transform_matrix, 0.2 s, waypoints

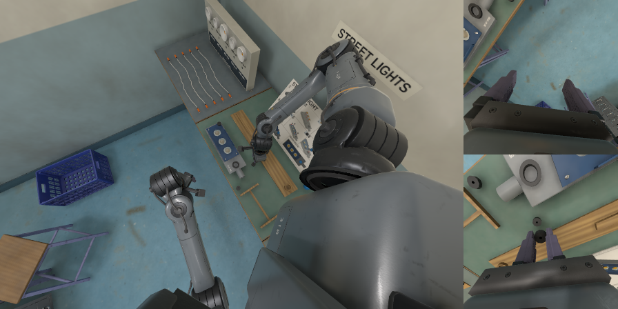R 189 -366 893, 0 0 -100, 59 -80 0, 24. L 388 -53 1056, 0 0 -100, 0 100 0, 94. Base. Camera 183 -50 1726, 15 -32 -94, -91 -42 0
right matrix: 0.805 0.594 -0.001 0.189 0.594 -0.805 -0.001 -0.366 -0.002 0.001 -1.000 0.893; gripper: 0.024
left matrix: -1.000 0.000 0.000 0.388 0.000 1.000 0.000 -0.053 0.000 0.000 -1.000 1.056; gripper: 0.094
base: 0.000 0.000 0.000

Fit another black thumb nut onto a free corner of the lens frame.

right matrix: 0.538 0.843 0.000 0.232 0.843 -0.538 -0.002 -0.369 -0.002 0.001 -1.000 0.895; gripper: 0.017
